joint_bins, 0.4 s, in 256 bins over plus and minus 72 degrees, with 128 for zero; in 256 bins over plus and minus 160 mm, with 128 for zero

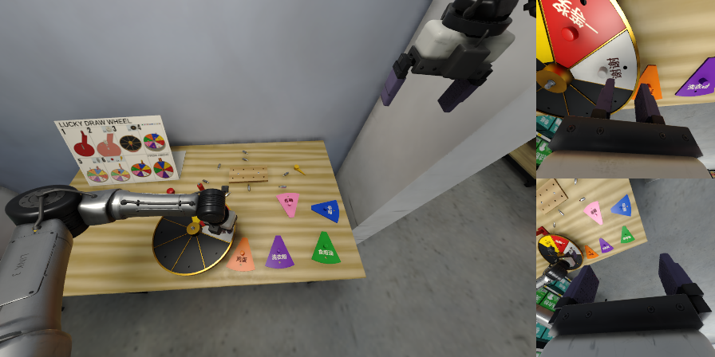R joints 127 28 -111 72 -59 98 -140, 582 -201 546, 0 0 -100, 0 -100 0, 94. L joints 72 49 -99 119 68 -77 70, 411 205 113, 0 0 -100, -7 -100 0, 34. Torso joints 420. Base. Head 11 56. Camera 230 13 737, 55 10 -83, 18 -98 0

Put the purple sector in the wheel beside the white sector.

128 128 128 128 128 128 128 255 127 101 128 123 127 122 138 92 129 128 128 128 128 128
